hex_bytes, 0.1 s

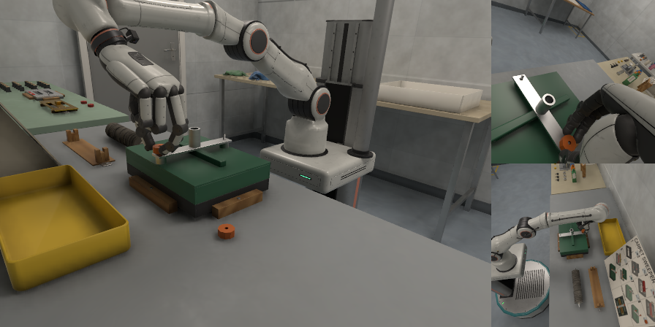R -170 209 650, 1 100 0, 93 -1 -37, 22, tips 21 44 176, 34 88 178, 9 86 177, -14 57 92, -30 56 84. Camera 1145, 1 35 93, 100 -4 0

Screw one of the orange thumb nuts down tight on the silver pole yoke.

8048017FD8007FA861F528017F28038008008008008008008008007F3800800800
